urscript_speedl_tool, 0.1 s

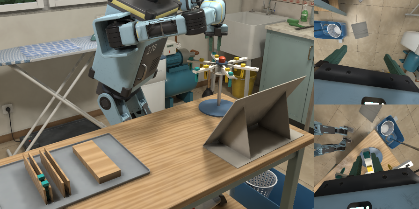R 292 501 1749, 0 100 1, 100 0 9, 29. L 277 531 2182, 0 100 0, -41 0 91, 110. Base. Camera 770, 0 42 91, 100 0 0

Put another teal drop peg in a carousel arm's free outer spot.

speedl(in_tool([0.000, -0.002, -0.078, 0.00, 0.00, 0.00]), a=5) # right
rq_move(188) # right
speedl(in_tool([0.000, 0.000, 0.000, 0.00, 0.00, 0.00]), a=5) # left
rq_move(0) # left
set_base([0.000, 0.000, 0.00])
